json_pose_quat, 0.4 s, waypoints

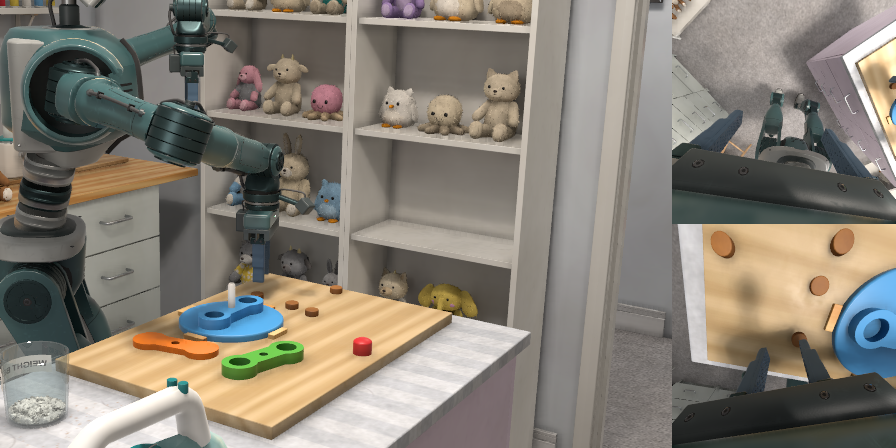R 372 -246 65, 0 0 -100, -29 -96 0, 42. L 263 118 316, 0 0 -100, 0 -100 0, 110. Base. Camera 166 -1948 585, 19 95 -24, 98 -19 3
{"right": {"position": [0.372, -0.246, 0.065], "rotation": [0.001, 0.989, -0.145, 0.000], "gripper": 0.042}, "left": {"position": [0.263, 0.118, 0.316], "rotation": [0.000, 1.000, 0.000, 0.000], "gripper": 0.110}, "base": [0.000, 0.000, 0.000]}

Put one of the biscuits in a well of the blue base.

{"right": {"position": [0.362, -0.268, 0.050], "rotation": [0.004, 0.984, -0.176, -0.003]}}
